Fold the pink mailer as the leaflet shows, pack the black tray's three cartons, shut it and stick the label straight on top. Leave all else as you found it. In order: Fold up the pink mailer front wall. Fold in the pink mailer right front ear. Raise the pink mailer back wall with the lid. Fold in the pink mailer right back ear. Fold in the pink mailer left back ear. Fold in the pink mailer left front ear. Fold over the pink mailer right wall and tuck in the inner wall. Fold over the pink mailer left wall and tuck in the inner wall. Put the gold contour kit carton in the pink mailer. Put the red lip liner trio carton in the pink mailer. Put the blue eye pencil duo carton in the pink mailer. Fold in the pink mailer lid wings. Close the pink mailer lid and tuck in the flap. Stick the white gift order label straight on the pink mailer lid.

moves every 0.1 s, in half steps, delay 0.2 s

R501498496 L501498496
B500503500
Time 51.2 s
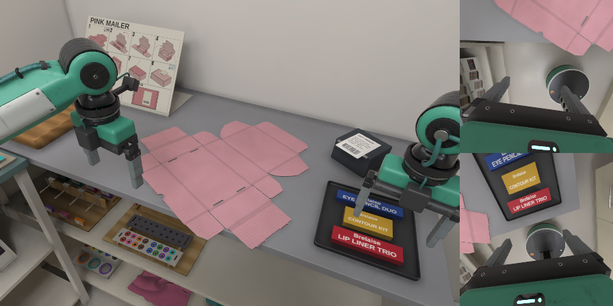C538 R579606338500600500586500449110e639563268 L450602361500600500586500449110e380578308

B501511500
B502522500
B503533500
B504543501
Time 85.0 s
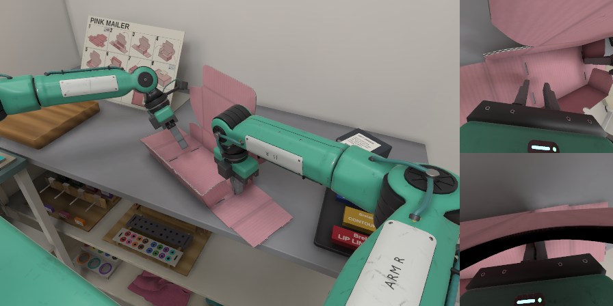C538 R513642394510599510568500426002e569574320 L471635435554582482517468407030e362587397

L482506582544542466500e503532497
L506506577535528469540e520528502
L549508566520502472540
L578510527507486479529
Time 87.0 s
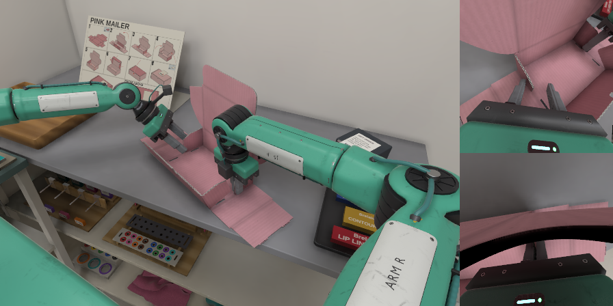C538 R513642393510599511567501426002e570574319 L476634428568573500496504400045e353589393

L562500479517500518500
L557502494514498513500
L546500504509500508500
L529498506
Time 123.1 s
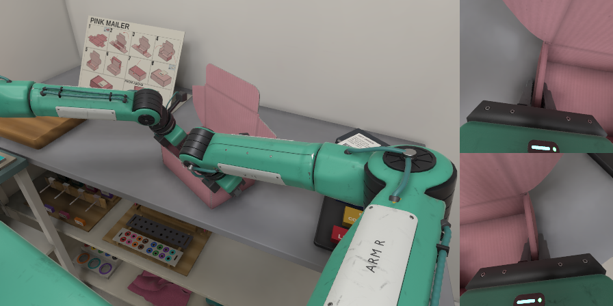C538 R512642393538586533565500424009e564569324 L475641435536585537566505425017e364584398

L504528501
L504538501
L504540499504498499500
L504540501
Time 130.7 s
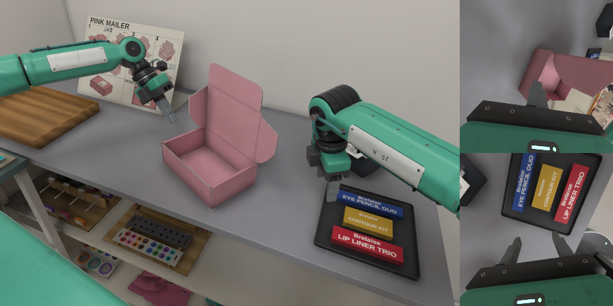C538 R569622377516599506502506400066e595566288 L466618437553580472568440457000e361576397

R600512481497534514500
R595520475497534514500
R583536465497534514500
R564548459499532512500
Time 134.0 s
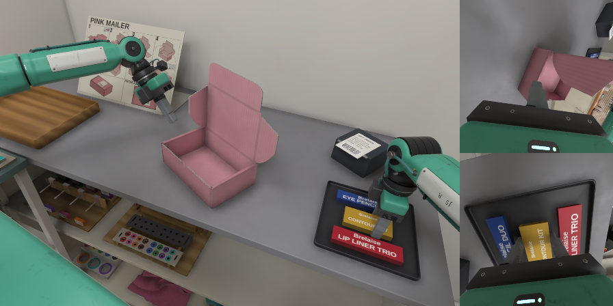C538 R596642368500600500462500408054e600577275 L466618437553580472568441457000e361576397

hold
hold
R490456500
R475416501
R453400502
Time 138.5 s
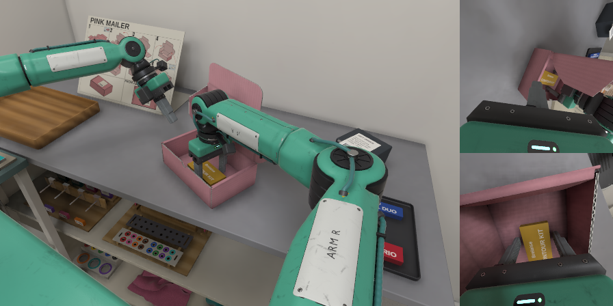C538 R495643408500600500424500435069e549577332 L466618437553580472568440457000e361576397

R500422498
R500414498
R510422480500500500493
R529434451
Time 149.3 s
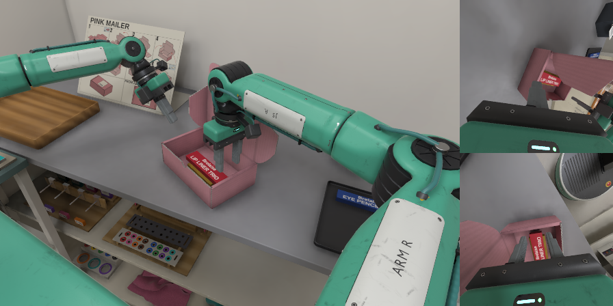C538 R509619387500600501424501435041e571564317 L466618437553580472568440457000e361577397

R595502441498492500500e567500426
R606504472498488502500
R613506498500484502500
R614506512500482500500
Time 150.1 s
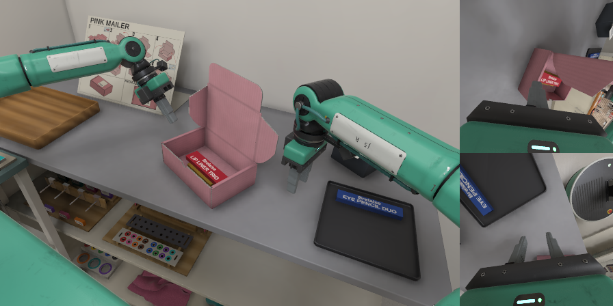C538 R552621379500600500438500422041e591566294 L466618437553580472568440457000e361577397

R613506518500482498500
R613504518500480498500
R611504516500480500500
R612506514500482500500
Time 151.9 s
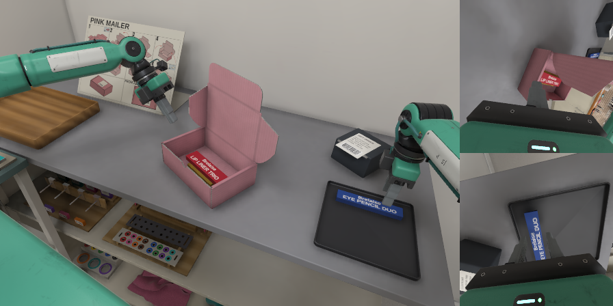C538 R604631382501600500461500408041e594573289 L466618437553580472568441457000e361577397

R492516500
R485532503e495510513
R487534501
R496524499
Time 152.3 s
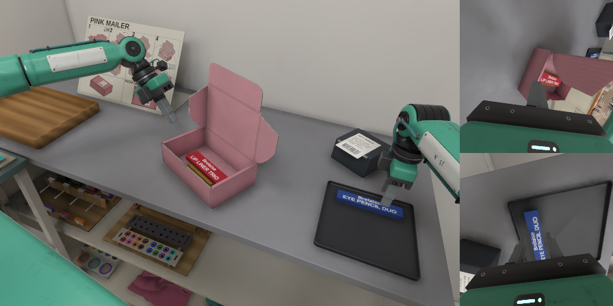C538 R603635383501600500461500408041e594574290 L466618437553580472568441457000e361577397

R498524498
R500526498
R500522498
R500514498
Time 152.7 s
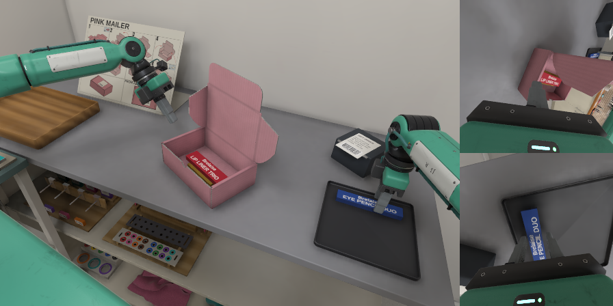C538 R602640383501600500461500408041e594576290 L466618437553580472568441457000e361577397

R498506498
hold
hold
R501498496500498500493
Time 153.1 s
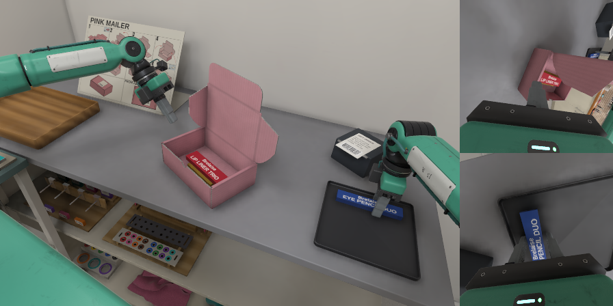C538 R602642383501600500461500408041e594577291 L466618437553580472568441457000e361577397

hold
hold
R498498498502500500493
hold
R498498498500500500493
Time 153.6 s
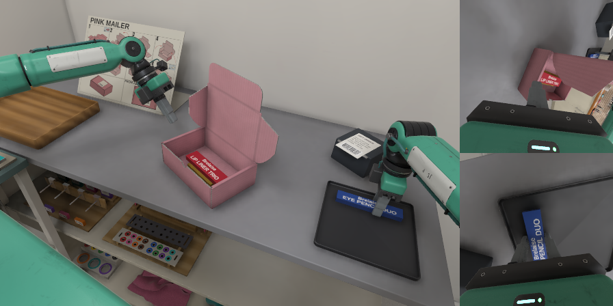C538 R602642383501600500462500408031e594577290 L466618437553580472568441457000e361577397

hold
hold
R500498498
hold
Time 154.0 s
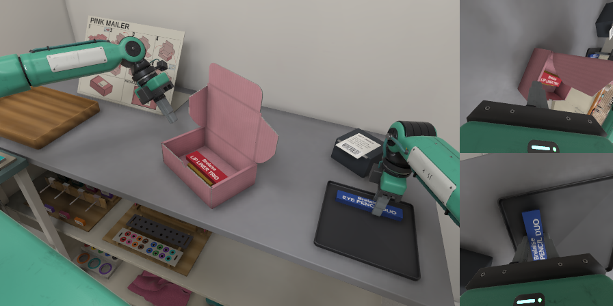C538 R602642383501600500462500408030e594577290 L466618437553580472568441457000e361577397

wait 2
R488456497
R475416495
R453402492
R431420487
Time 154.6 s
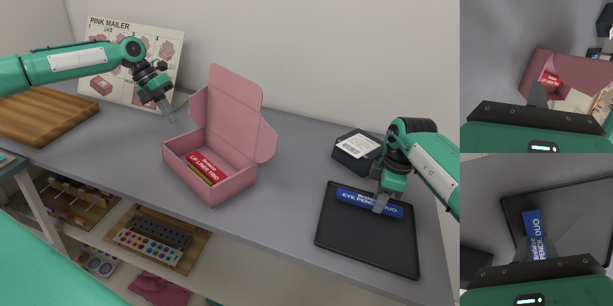C538 R600634383501600500462501408030e594574289 L466618437553580472568441457000e361577397

R417434488500504502500
R408444489500506502500
R401462487500512500500
R397478484500518500500
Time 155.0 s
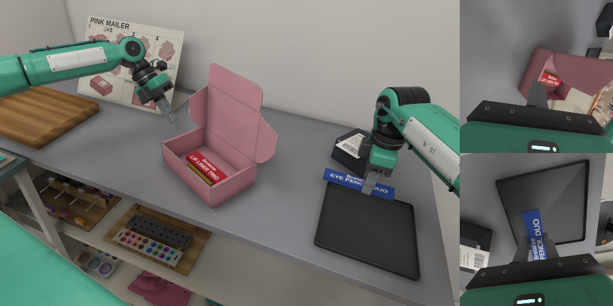C538 R584620381500600500460501408030e595567288 L466618437553580472568440457000e361577397

R393492483500522502500
R393496483500522502500e487492524
R391498485500524500500e484488525
R391498483500524500500
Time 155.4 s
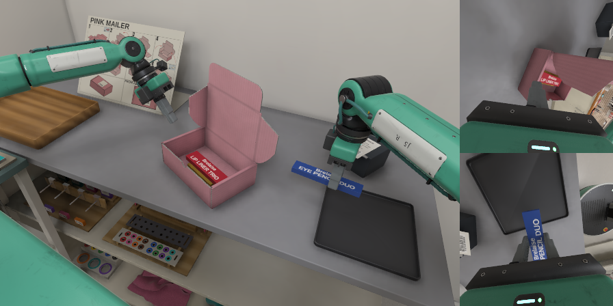C538 R562617378500600500447501415030e593565290 L466618437553580472568440457000e361577397

R393498483500524502500
R393498485500524502500
R394498489500524500500
R394498498500522500500
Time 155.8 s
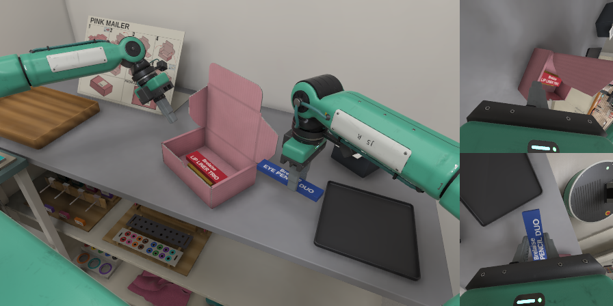C538 R539617375500600500433500426030e589563297 L466618437553580472568440457000e361577397

R402498520500516500500
R410500546500510500500
R420502567
R428502577
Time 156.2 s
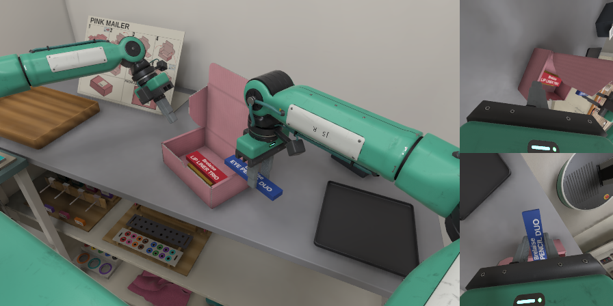C538 R519617379501600500424500435030e579562309 L466618437553580472568441457000e361577397

R434500580
R434502580
R436514578
R442530571
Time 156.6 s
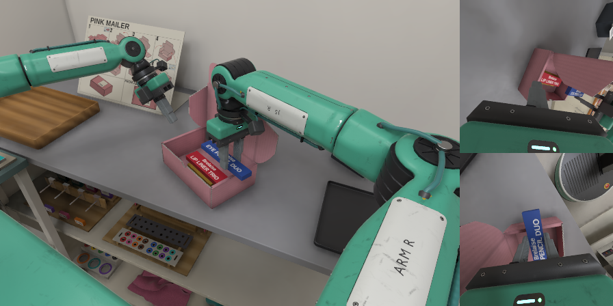C538 R504618396501600499424500435030e562563324 L466618437553580472568441457000e361577397

R461560549
R480584524
R498572508
R502542500
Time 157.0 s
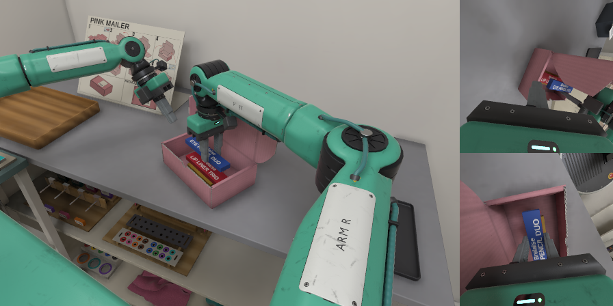C538 R494630407501600499424500435030e549570332 L465618437553580472568440457000e361577397

R500516498
R501504496
hold
hold
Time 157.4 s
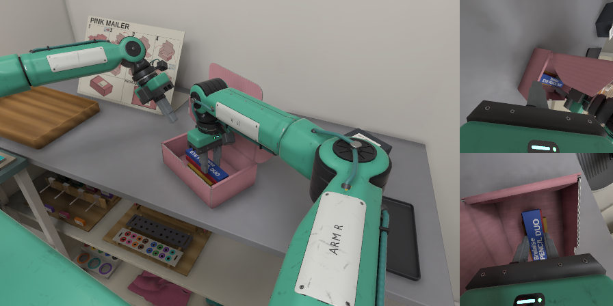C538 R494636408501600500424500435030e549573332 L466618437553580472568440457000e361577397

hold
hold
hold
R503498497
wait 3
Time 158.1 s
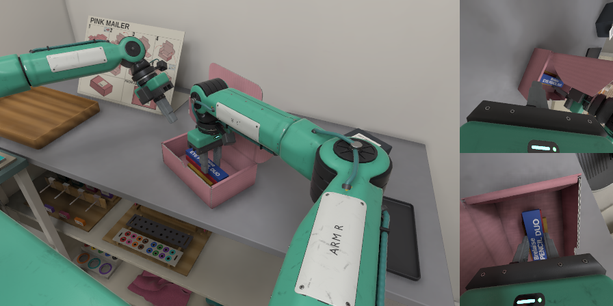C538 R495636408500600500424500435030e549573332 L466618437553580472568440457000e361577397

R500498498500500500515
hold
hold
R501498496
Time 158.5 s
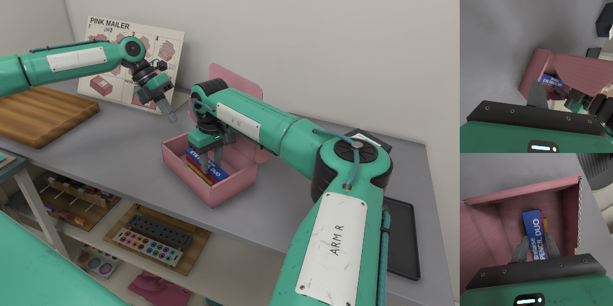C538 R495636408500600500424500435045e549573332 L466618437553580472568440457000e361577397

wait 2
R500476498 L510500492
R500438498 L528506485e523500509
R506418489505506503527 L537516481e527504510
R520428472514516511500 L533524480500502500500e527506510
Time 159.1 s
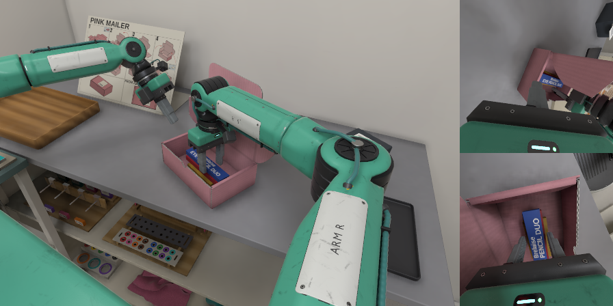C538 R495630408501600500424500435045e549570332 L468619436553580472568440457000e363577398

R535448459521524515500e587478447 L521528486e517512506
R545464450523528517500 L512520492
R549478445523528517500 L501514496
R549486443521526517500 L498512498
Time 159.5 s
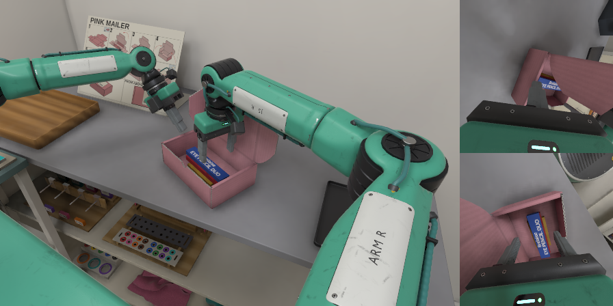C538 R501618401493599514415501447072e565565322 L473624434552580471568440457000e366578399

R551486443521526517500 L498512498
R551486443523526517500 L500518498
R561486456526528514500 L500520498
R572482481527528510500
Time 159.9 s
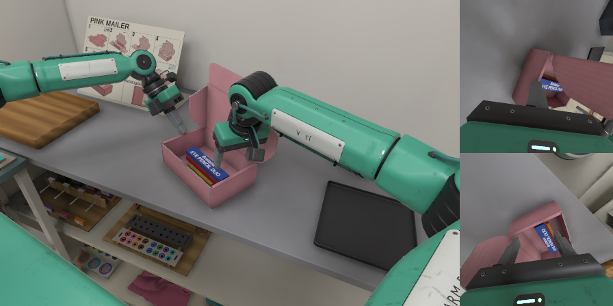C538 R511616389485594532407498464072e583567305 L473625434553580471567440457000e365579399

R582478501527528508500
R581478511527530506500
R573482522528532504500
R557484539528532502500
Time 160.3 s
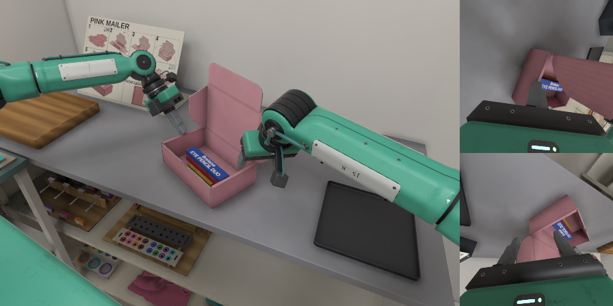C538 R527611388489584553401497484072e594569289 L473625434553579471567439457000e366579399

R525488556529530500500
R483494568527526500500e475512548
R461498557519518498500
R467498530
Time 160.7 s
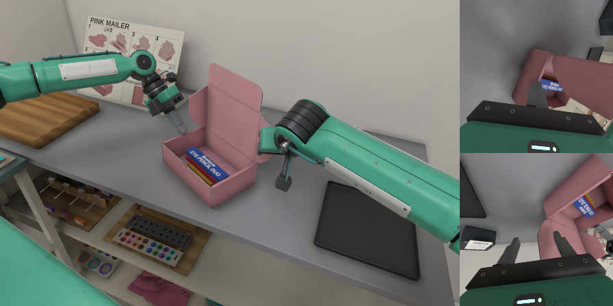C538 R533609398501572569400497504072e594572291 L473625434553579471567439457000e366579399

R476500505502502498460
R472498498502500500460
R469498500500500500460 L500520498
R480500500500500500466
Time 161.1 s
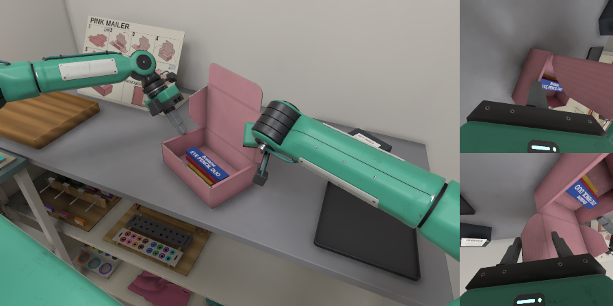C538 R527609401504569572400497508043e590573296 L473625434553579471567439457000e366579399

hold
R502500500500500500497
hold
R504498501500500500506
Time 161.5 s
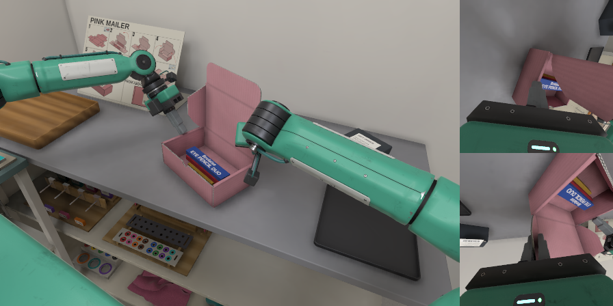C538 R524609401504569572400497508003e589573298 L473625434554579471567439457000e366579399

hold
hold
R500500500500500500497
hold
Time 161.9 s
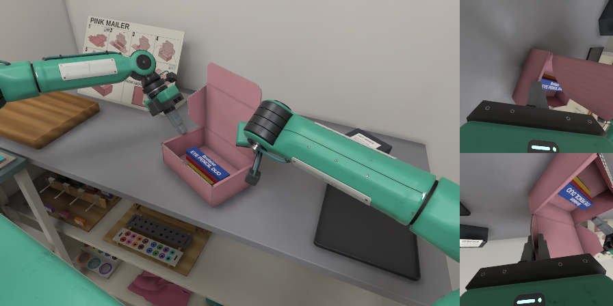C538 R524609402503569572400497508008e589573298 L473625434554579471567439457000e366579399

hold
R502498498500502498506
R510498482494494499540
R523498450485480501540
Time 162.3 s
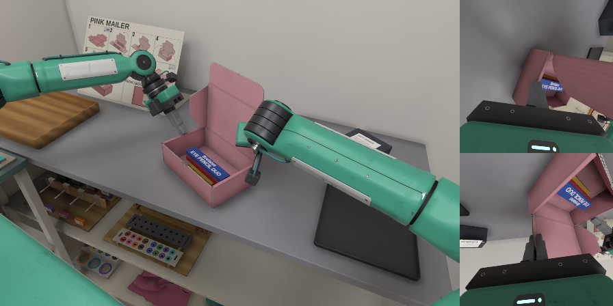C538 R524609402503569572400497508008e589573298 L473625434554579471567439457000e366579399

R550498431477470503540
R579500437473466500524
R585500467476468499500
R564502508482474500500e505490487
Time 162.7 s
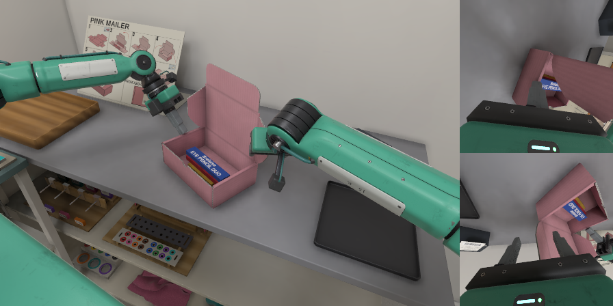C538 R534609390491579561401496490072e597571285 L473625434554579471567439457000e366579399

R542502534486478499500
R534502544488480497500
R515500544490476498500
R482500547492466498500
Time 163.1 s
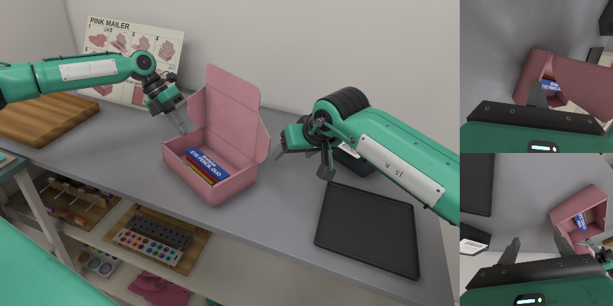C538 R545609395482585549404495473072e596570285 L473625434554579471567439457000e366580399

R449498536498460500500
R428498509509460504500
R423496496518464510500
R425496504525470518500
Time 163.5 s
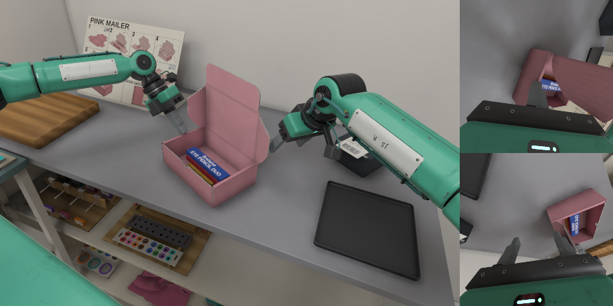C538 R537609402470586542414495449072e591572294 L473625434554579471567439457000e366580399

R431496526528478522500
R444500543529488525500
R457500546528496524483
R468500542521500519500
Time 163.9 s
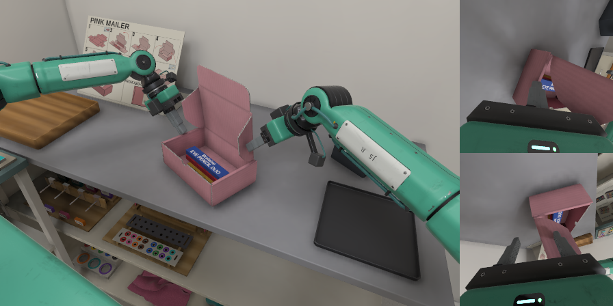C538 R523609406451571550425495434072e590582296 L473625434554579471567439457000e365580399

R482500529514502511460
R491500514507502506460
R497500503502502502460
R500500500500502500460
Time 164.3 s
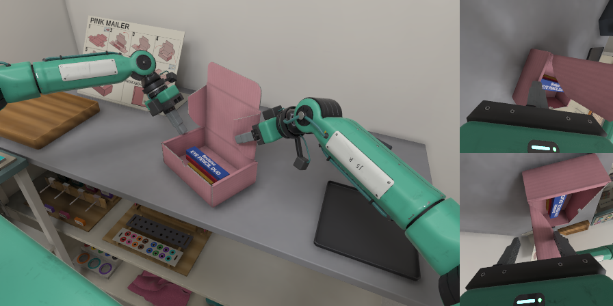C538 R518609412445561557425495434071e588588297 L473625434554579471567439457000e365580399

R502500500500500500460
R502500500500500500490
R502500498500500500490
R500500498e500494500
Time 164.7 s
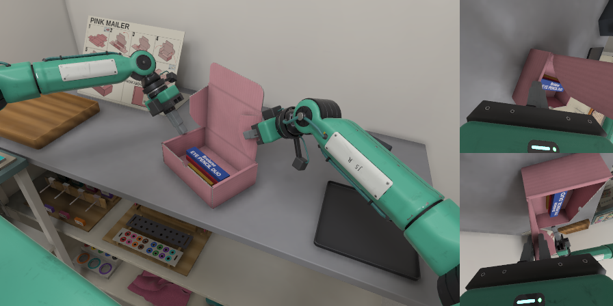C538 R518609412445560557425495434015e588588298 L473625434554579471567439457000e365580399

hold
hold
hold
hold
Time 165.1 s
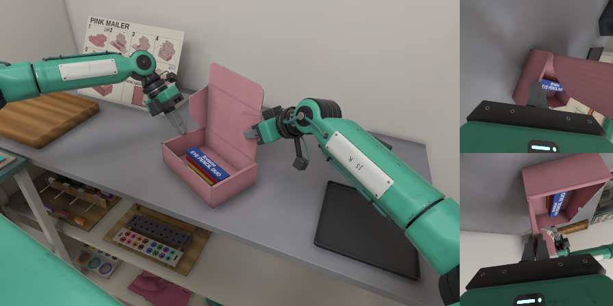C538 R518609412444560557426495433007e588587297 L473625434554579471567439457000e365579399

R505492495500502500533
R511480488496502499540
R524456474486502489540
R534434464472500476529
R529418471466498466500
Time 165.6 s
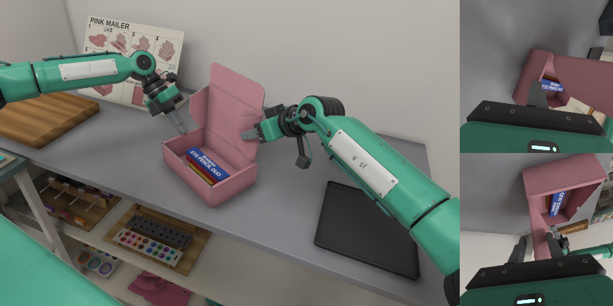C538 R521605409447564555425494434062e590583296 L473625434554579471567439457000e365579399

R515416487465498462500
R489424514467498462500
R471434541469498463500
R452450561472498469500
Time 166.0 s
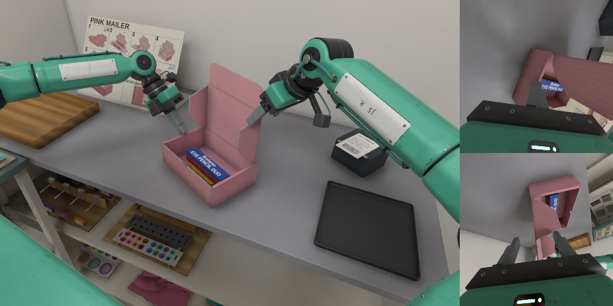C538 R524589407465586537425498434072e583562305 L473625434554579471567439457000e365579399

R442468571476500477500
R435486574481500486500
R438494571487500495460
R460500545494500499460
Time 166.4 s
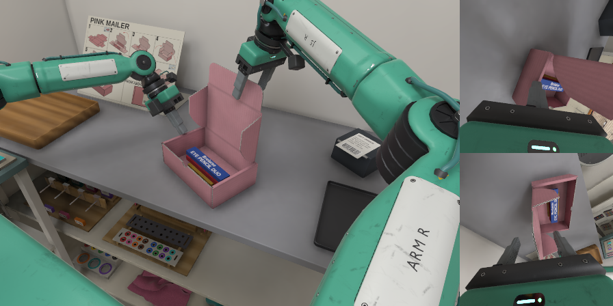C538 R511581423480596519425497434070e556550325 L473625434554579471567439457000e366579399

R486502516498500500460
R502500500500500500470
hold
hold
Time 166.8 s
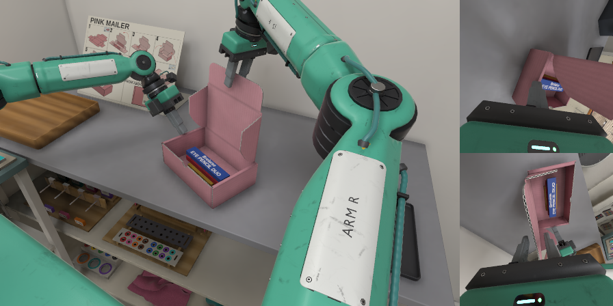C538 R508581426480597516425496434011e545549331 L473625434554579471567439457000e366579399

hold
hold
hold
hold
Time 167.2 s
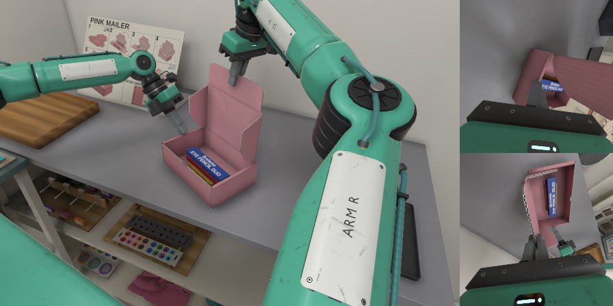C538 R508581427480597517425496434006e545549331 L473625434554579471567439457000e365579399

hold
R500502498
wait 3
R506500501511500488500
R513502507522500476500
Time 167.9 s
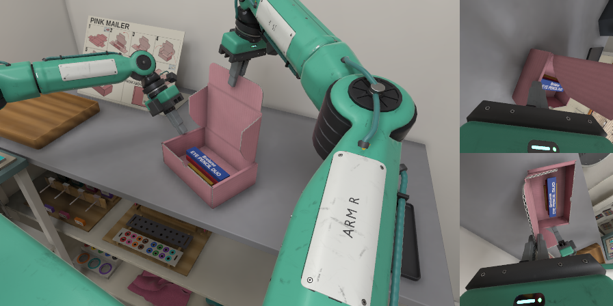C538 R507581427480597517425496434006e545549331 L473625434554579471567439457000e365579399

R518504510527500471500
R523508515527502471497
R528514520525502471500
R532518523525500471500
